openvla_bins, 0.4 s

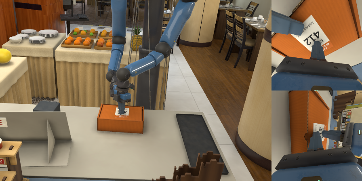R -82 90 1566, 31 81 -50, 26 -58 -77, 0. L -81 121 1500, -6 93 36, 65 31 -69, 0. Base. Camera 1643, 6 -90 -44

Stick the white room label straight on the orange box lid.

128 128 128 128 128 128 1 128 139 104 128 128 128 0 128 128 128
